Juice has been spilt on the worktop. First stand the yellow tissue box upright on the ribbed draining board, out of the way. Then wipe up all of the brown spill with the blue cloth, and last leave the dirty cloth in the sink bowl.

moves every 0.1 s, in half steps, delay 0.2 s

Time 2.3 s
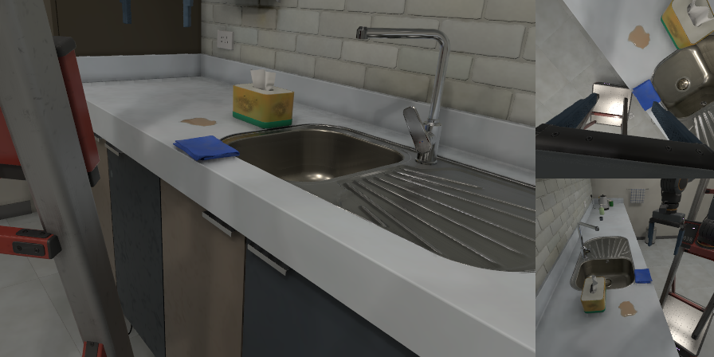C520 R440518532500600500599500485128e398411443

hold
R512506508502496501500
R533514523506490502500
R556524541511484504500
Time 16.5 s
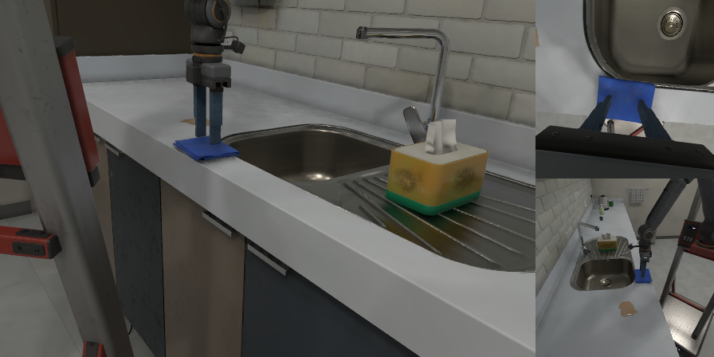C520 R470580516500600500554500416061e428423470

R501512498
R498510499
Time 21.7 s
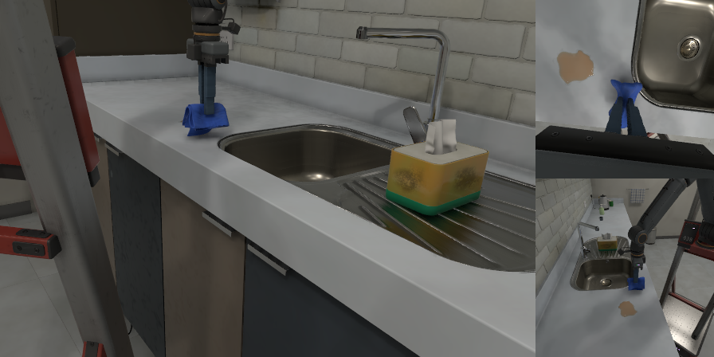C520 R466571554500600499558499418010e425431486

R491548568502496501500
R494554544
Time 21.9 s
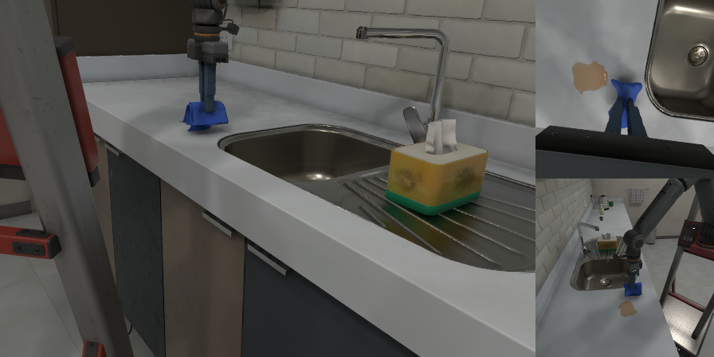C520 R465575566500600499559499419010e426436493

R499548525
R501530509
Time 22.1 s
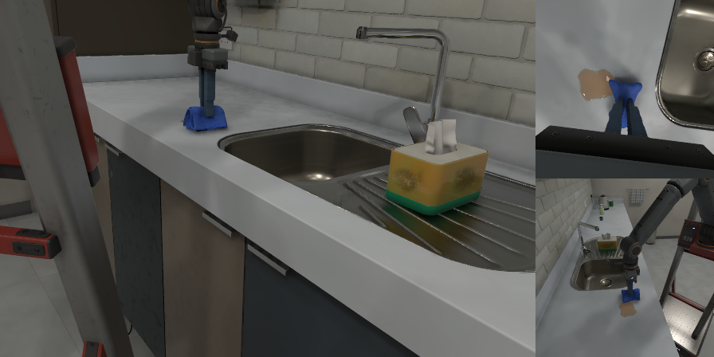C520 R464580569500600499560500420010e427440498

R499514502
hold
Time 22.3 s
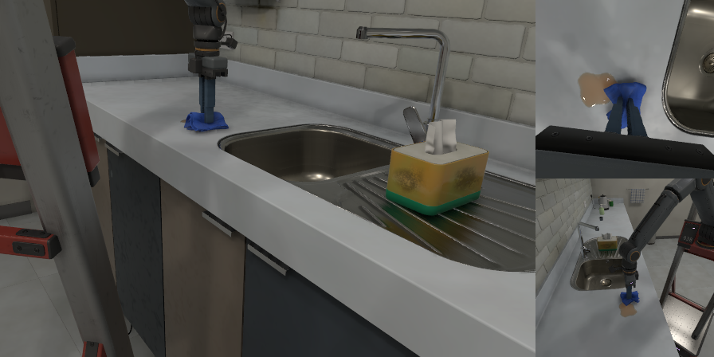C520 R465583570500600500560500420010e428443500

hold
hold
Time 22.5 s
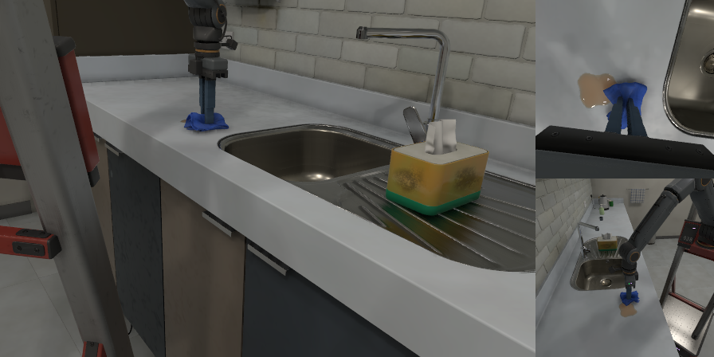C520 R464583570500600500560500420010e428443500

R494506506
R484506516
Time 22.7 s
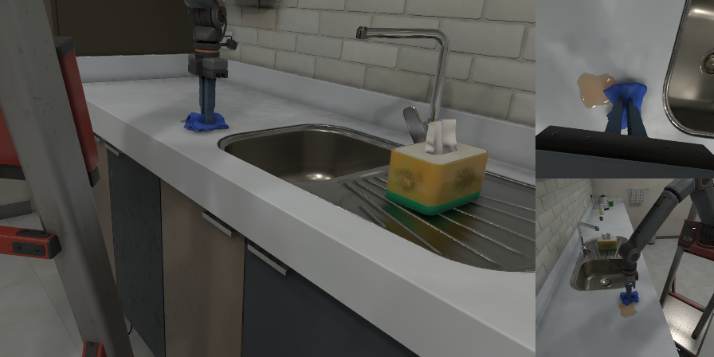C520 R464583570500600500560500420010e428443500

R478506524
R476506530
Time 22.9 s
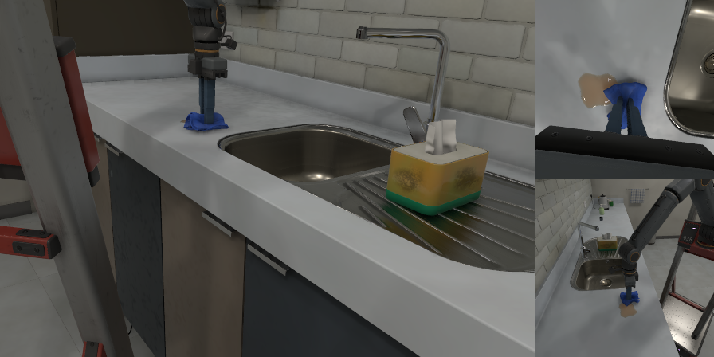C520 R463583572500600500560500420010e427443500

R473506531
R473504533
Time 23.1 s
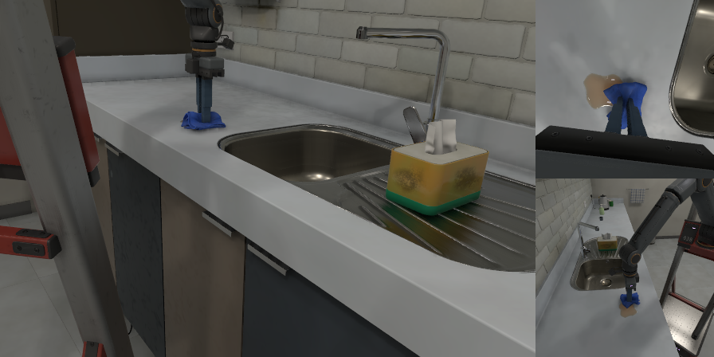C520 R461583575500600500560500420010e426444502

R473506533
R473506531
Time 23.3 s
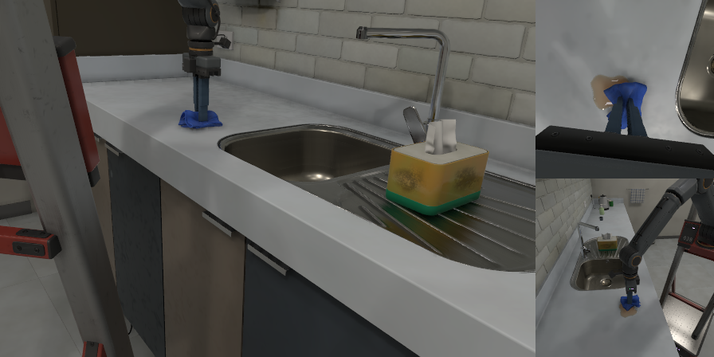C520 R458583579500600500560500420010e425445504

R473504533
R473504533
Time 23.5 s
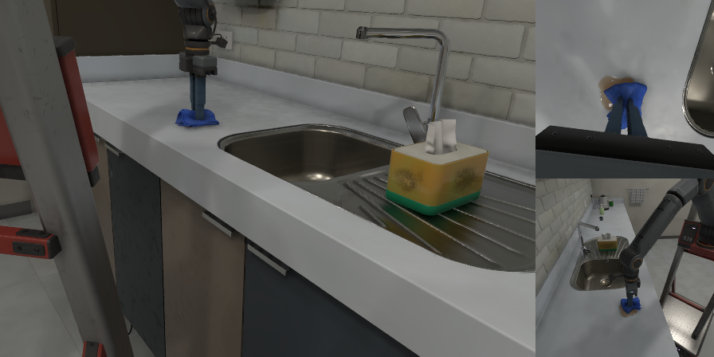C520 R455583583500600499560500420010e424446506

R473506533
R473506533
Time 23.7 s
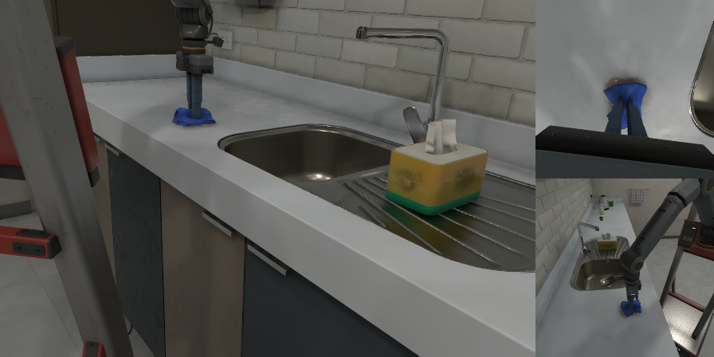C520 R453583585500600499560500420010e422448507

R473506533
R473504533
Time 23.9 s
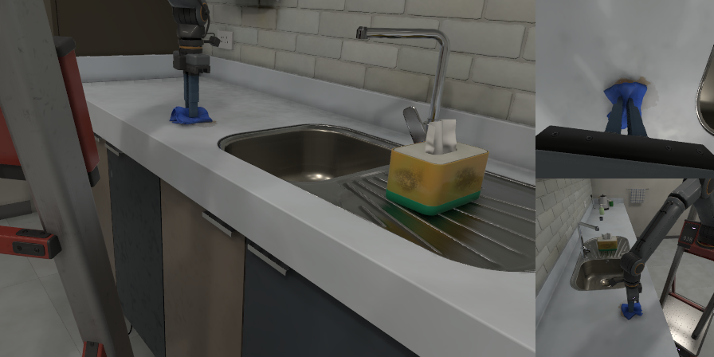C520 R450583589500600499560500420010e421449509

R473506533
R475506532
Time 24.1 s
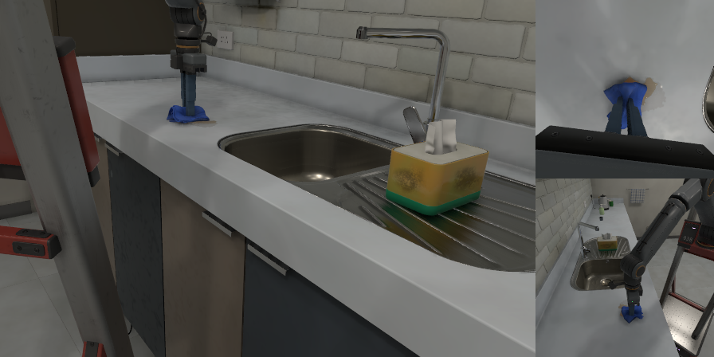C520 R448583592500600499560500420010e420451511

R483506534
R491506537501498498500
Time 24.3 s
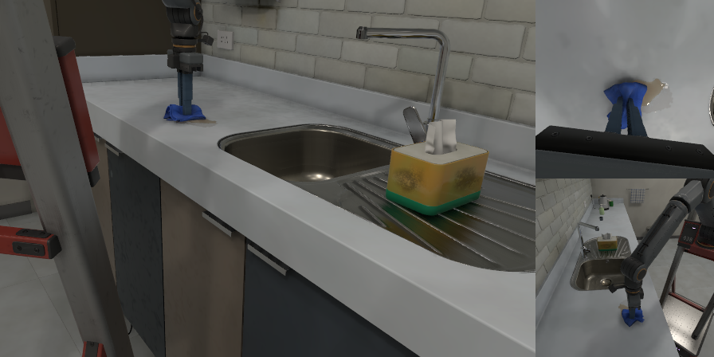C520 R445583596500600499560500420010e418453513

R508504536
R521506532
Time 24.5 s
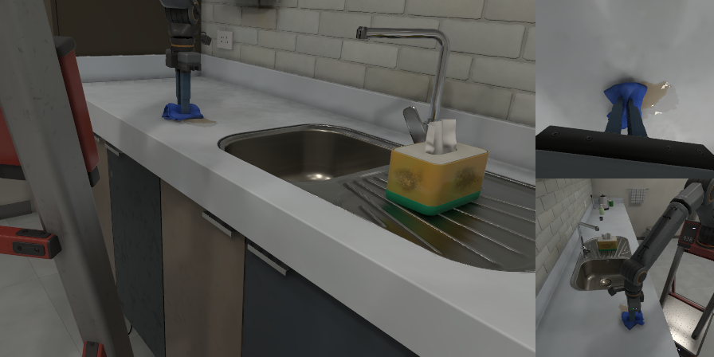C520 R444583601500600499560499420010e418455515

R533506521502500501500
R537504508
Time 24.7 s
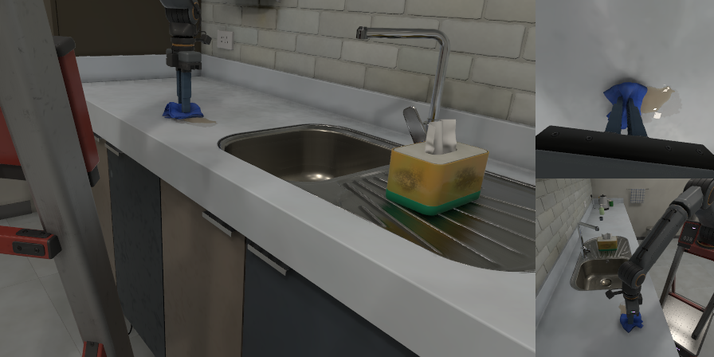C520 R446583603500600499560499420010e419458517

R538502491
R534504477
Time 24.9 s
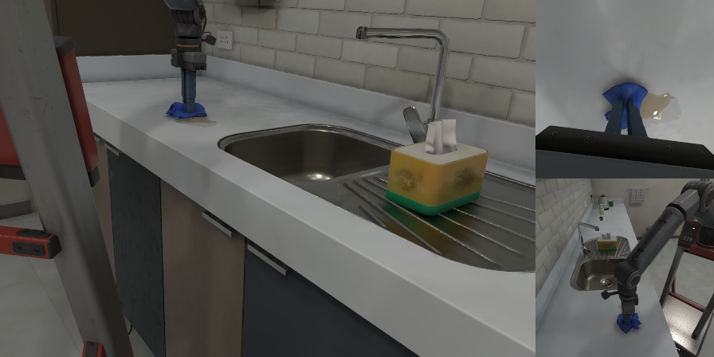C520 R450583604500600500560500420010e421460517

R531504468
R527502467
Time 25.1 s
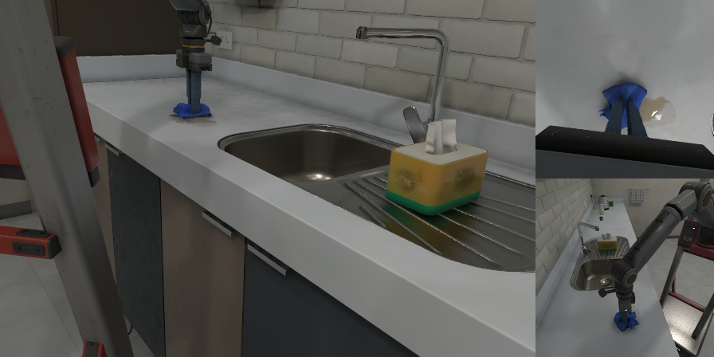C520 R454584601500600500560500420010e422459516

R525504466
R525504466
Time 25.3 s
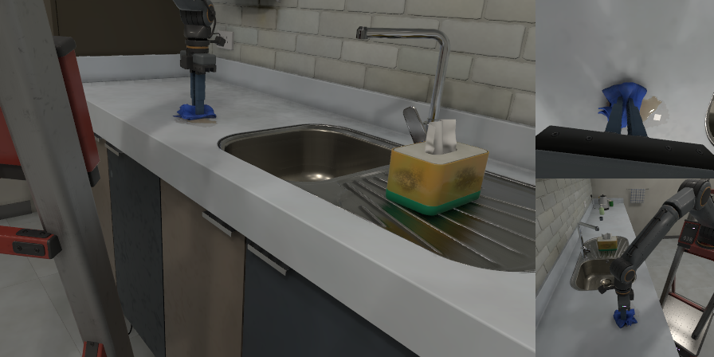C520 R456584599500600500560500420010e424457514

R525504466
R526504464
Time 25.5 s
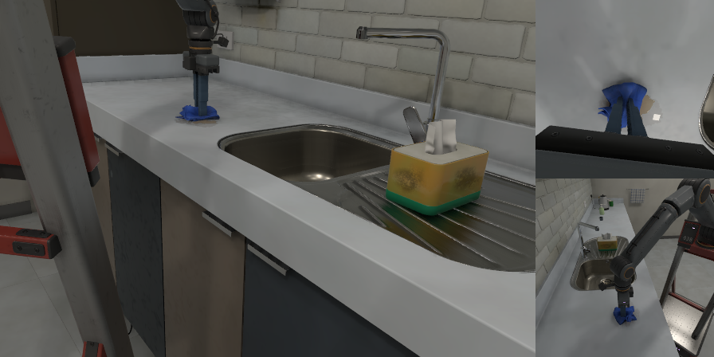C520 R458584595500600501560500420010e425456512

R528504465
R526506464
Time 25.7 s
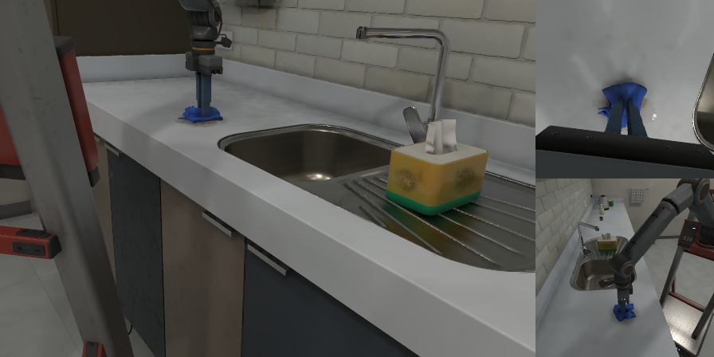C520 R462584591500600500560500420010e426454511

R526506464
R526504464
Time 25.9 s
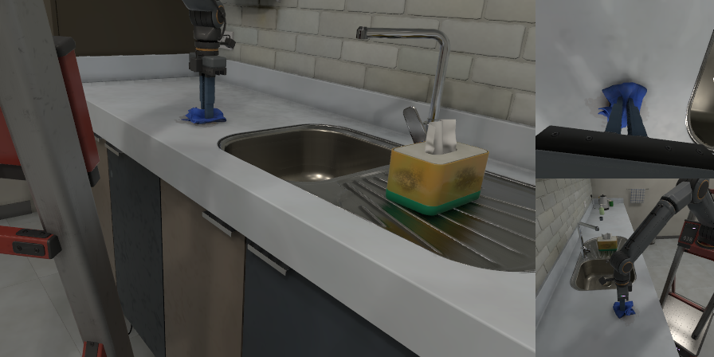C520 R464584588500600501560501420010e428453509

R526504464
R526506464
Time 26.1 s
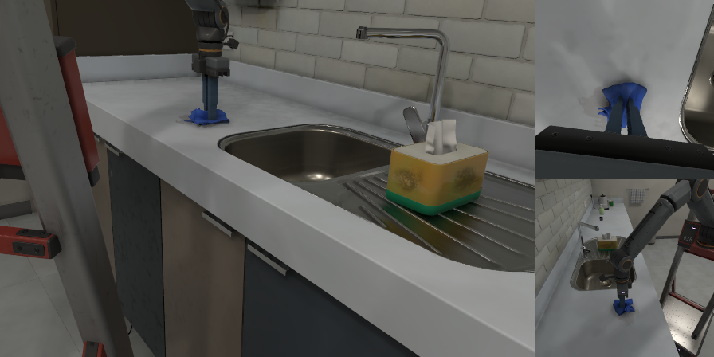C520 R466584585500600501560501420010e429451507

R527506462
R526504464
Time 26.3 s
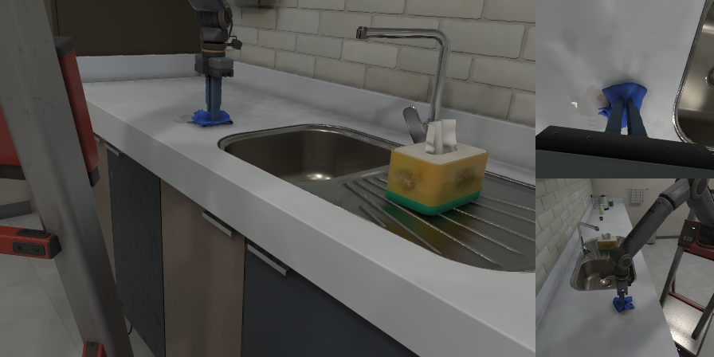C520 R470584581500600501560501420010e430450506

R526506464
R526506464
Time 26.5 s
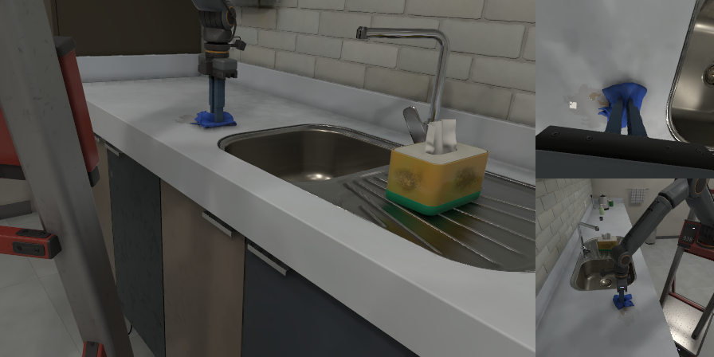C520 R471584578500600501560501420010e432449504

R525504466
R525506466
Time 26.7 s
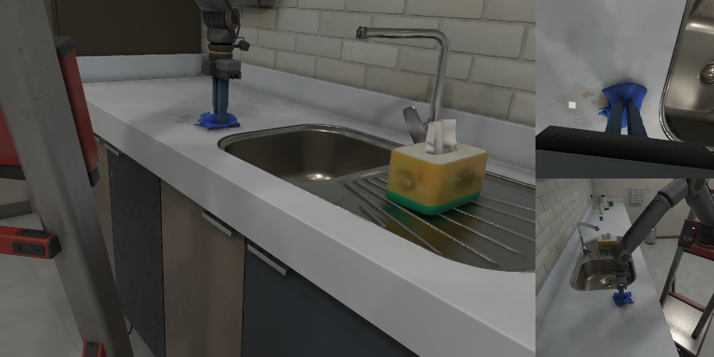C520 R474584575500600501560501420010e433448502

R516506476
hold
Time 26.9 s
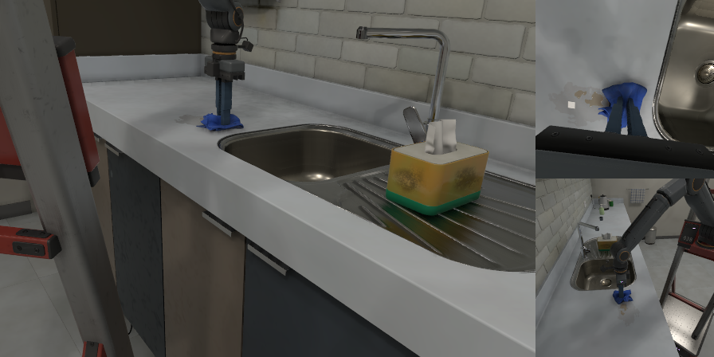C520 R477584572500600501560501420010e434447500

hold
hold
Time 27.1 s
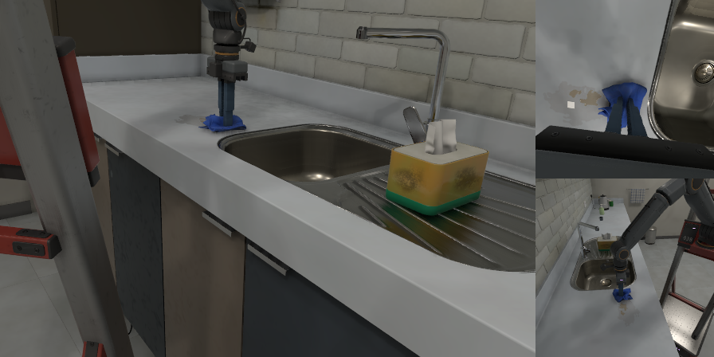C520 R477584570500600501560501420010e434446500

R496506505
R490506518498500499500
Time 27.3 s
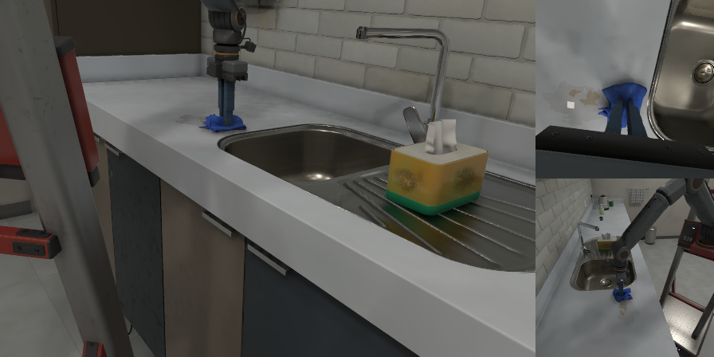C520 R477584571500600501560500420010e434446500

R484506531
R477506541
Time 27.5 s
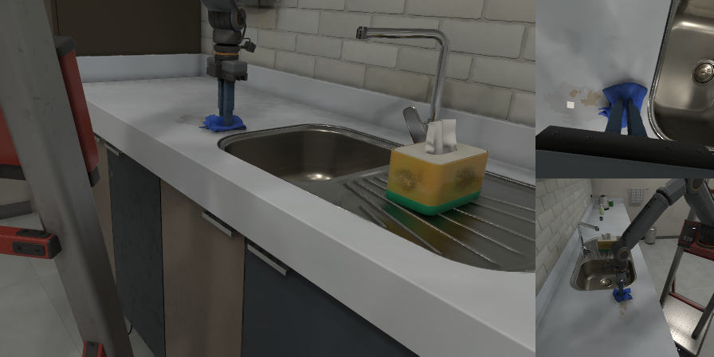C520 R477584572500600500560500420010e434447501

R472506542500500500500
R470506543
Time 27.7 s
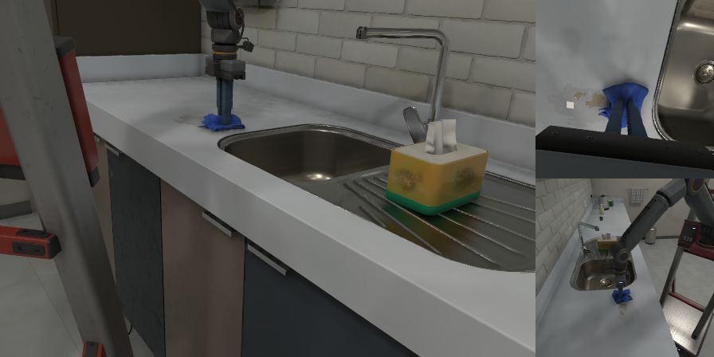C520 R474584577500600499560499420010e433449503

R470506541
R468506540
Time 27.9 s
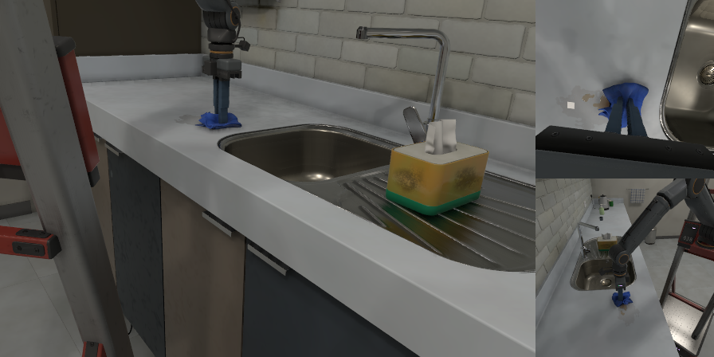C520 R472584580501600499560499420010e432450505

R468506540
R468506540
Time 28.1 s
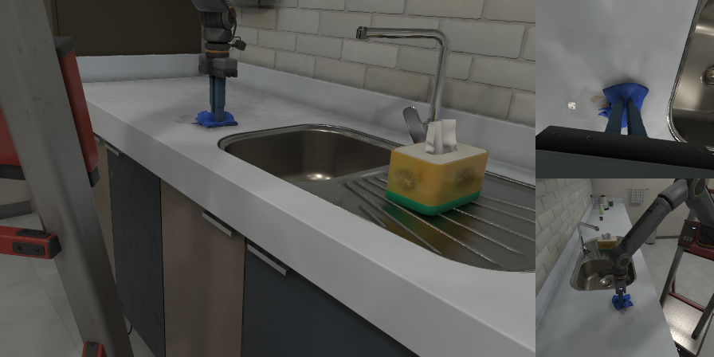C520 R469584584501600499560499420010e430452507

R468506540
R468506540
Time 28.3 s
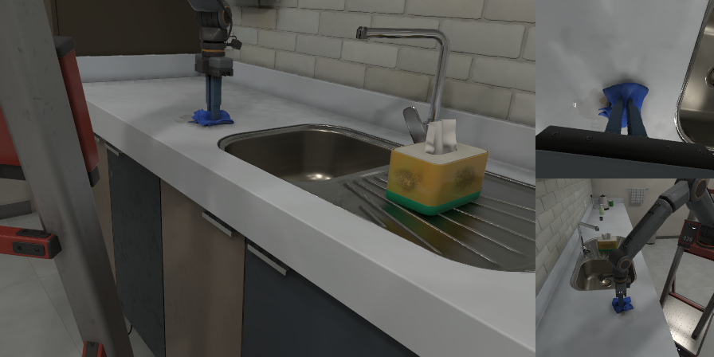C520 R466584588501600499560499420010e429454509

R468506540
R468506540
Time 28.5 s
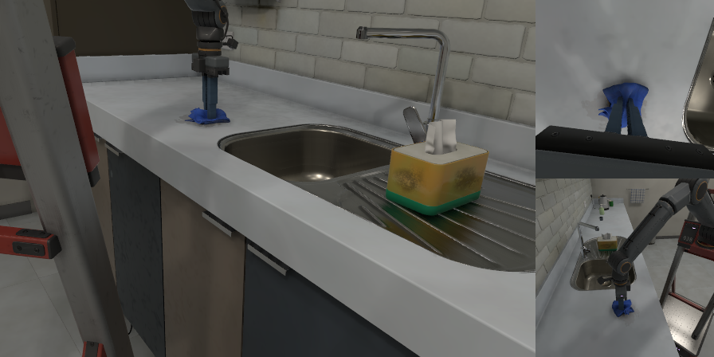C520 R462584593501600499560499420010e427455511

R467506540
R468506540
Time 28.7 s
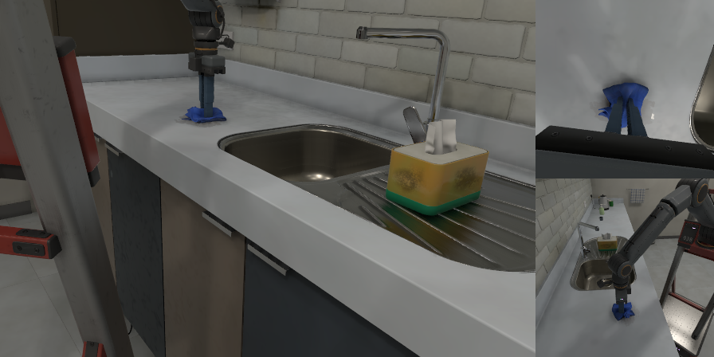C520 R460584596501600499560499420010e426457513

R467506540
R467506538
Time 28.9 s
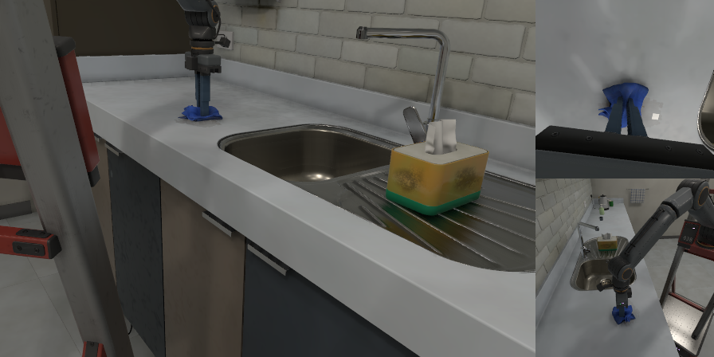C520 R456584601501600499560499420010e424459515

R464506528
R457506516
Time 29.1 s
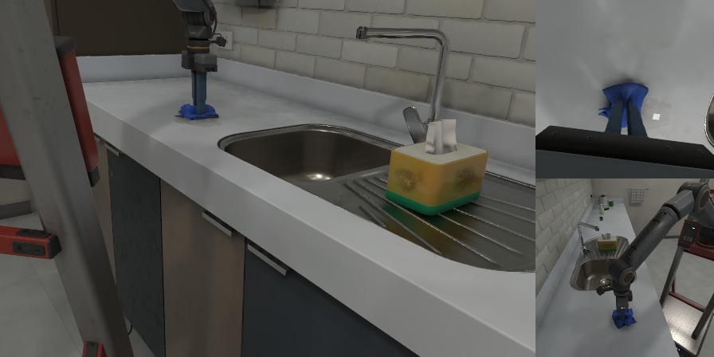C520 R454584604501600499560499420010e423461517

R462506494
R475506473
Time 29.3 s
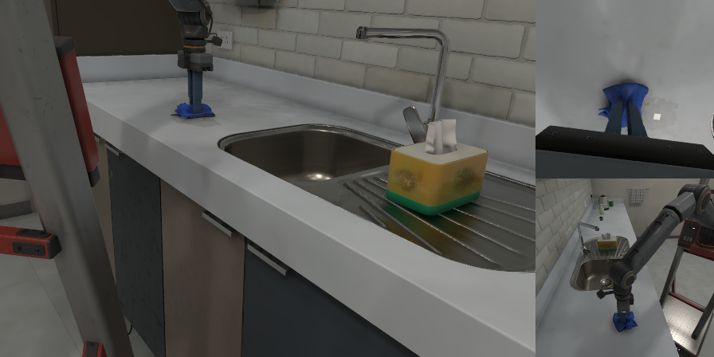C520 R450584606501600499560499420010e421462518

R494506458
R512506456
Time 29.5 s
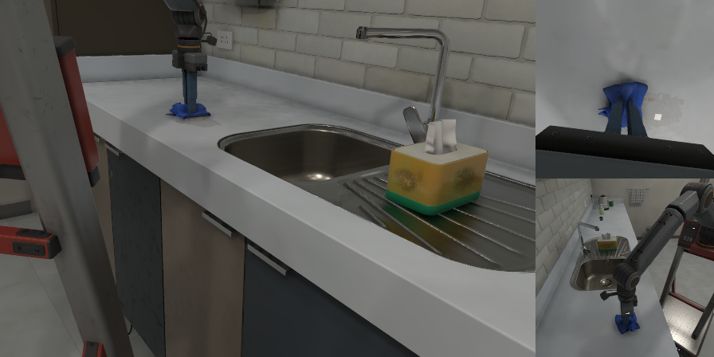C520 R447584603501600500560500420010e419459517

R524506457
R528506457
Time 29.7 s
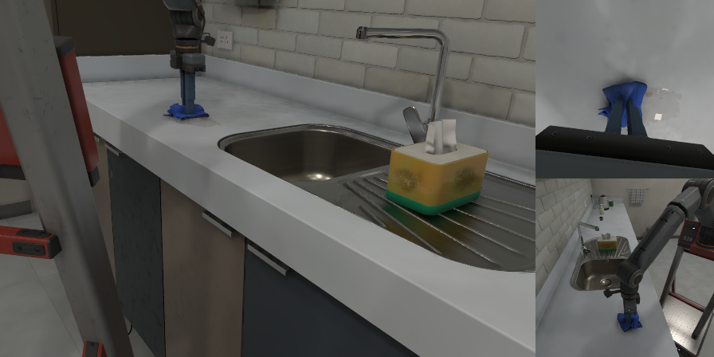C520 R449584598500600500560500420010e420456515

R530506457
R530504459
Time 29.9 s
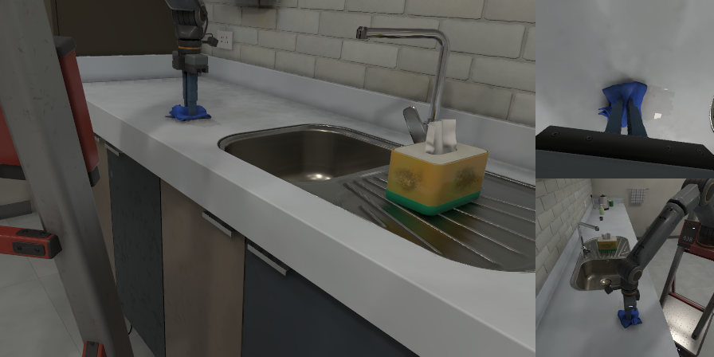C520 R451584595500600500560500420010e421454512

R530506459
R530506459
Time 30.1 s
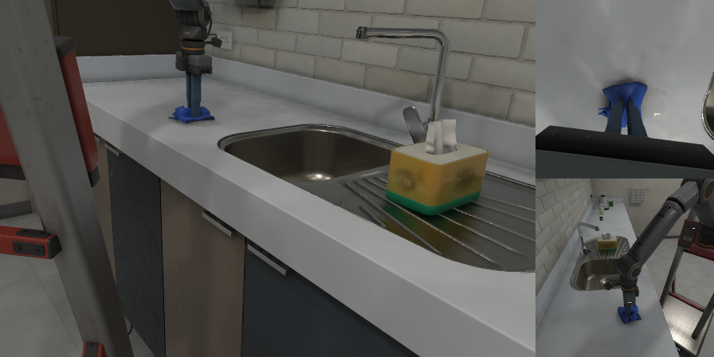C520 R454584591500600500560500420010e423452510

R530504459
R530506457
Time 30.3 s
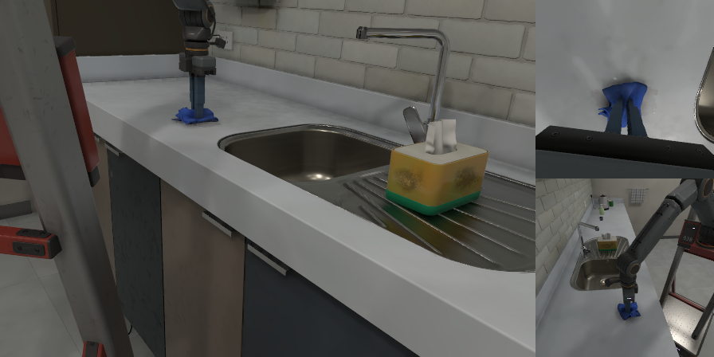C520 R457584587500600500560500420010e424450508

R530506459
R530504459
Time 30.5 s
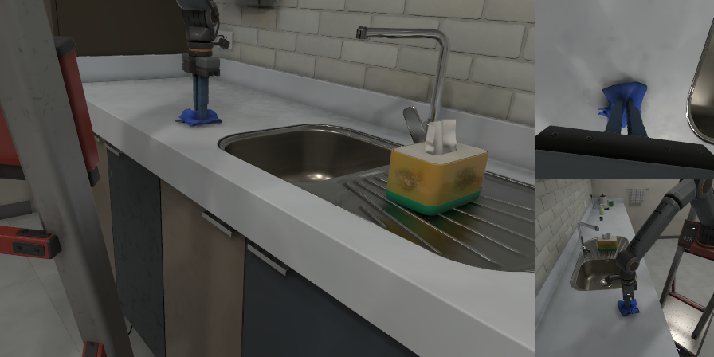C520 R460584583500600500560500420010e426448506

R532506458
R530506459
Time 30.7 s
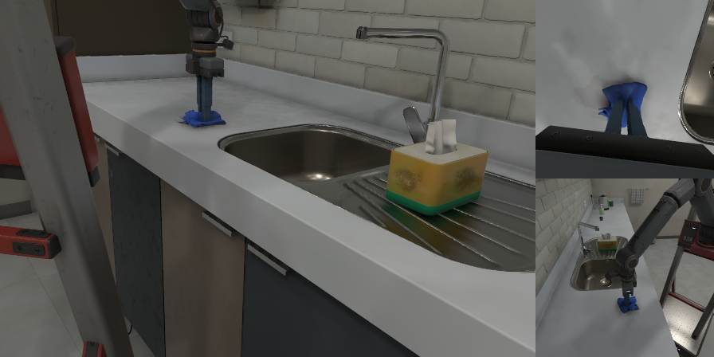C520 R464584578500600500560500420010e427447504

R530504459
R530504459
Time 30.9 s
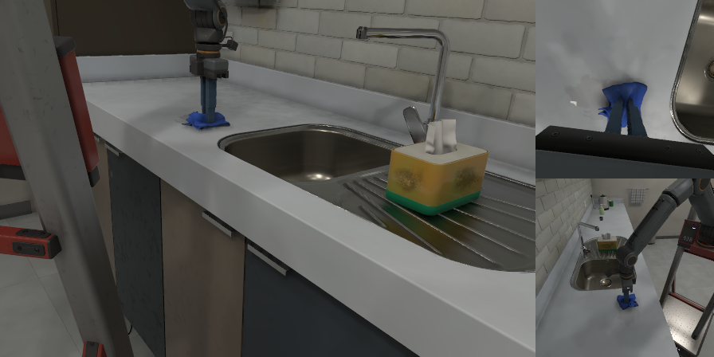C520 R467584574500600500560500420010e429446502

R529506461
R526506464
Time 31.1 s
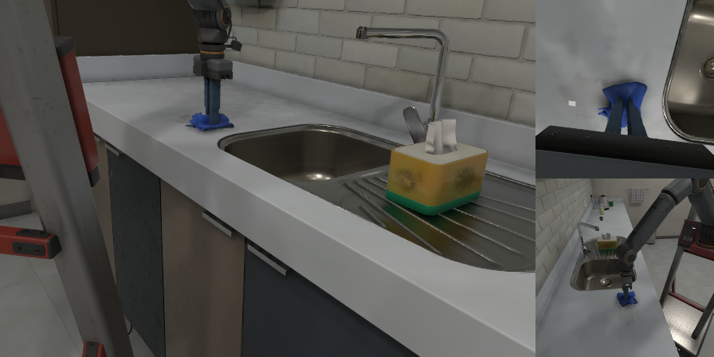C520 R470584570500600500560500420010e430444500

R519506474
hold
